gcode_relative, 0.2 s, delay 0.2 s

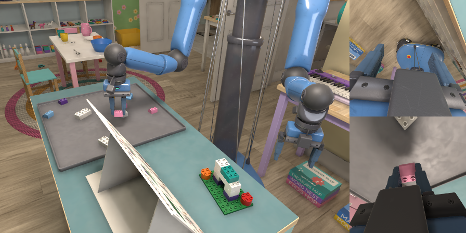R 446 -414 882, 3 -2 -100, -43 90 -3, 30. L 491 227 865, 0 0 -100, 0 -100 0, 94. Base. Camera 1198 21 1394, -82 -23 -53, -29 96 4

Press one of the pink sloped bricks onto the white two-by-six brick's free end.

T1 G91 G1 X10.6 Y19.9 Z8.0 A-0.8 B-1.1 C8.1 S0.2
